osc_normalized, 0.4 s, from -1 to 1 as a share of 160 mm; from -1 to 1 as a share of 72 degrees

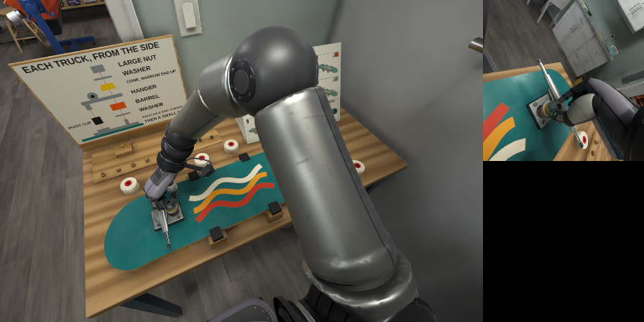R 437 29 124, 0 0 -100, -32 95 0, 9, tips 13 24 105, 13 55 105, 5 36 62, -8 34 55. Base. Head -25 52. Camera 119 -33 635, 56 -26 -79, -42 -91 0

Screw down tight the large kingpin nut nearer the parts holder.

[0.003, 0.002, 0.000, 0.001, 0.001, -0.286, 0.81, 0.000, -0.027, 0.000, 0.001, -0.026, 0.001, 0.000, 0.000, 0.000, 0.000, 0.000, 0.000, 0.000, 0.000, 0.000, 0.000, 0.000]
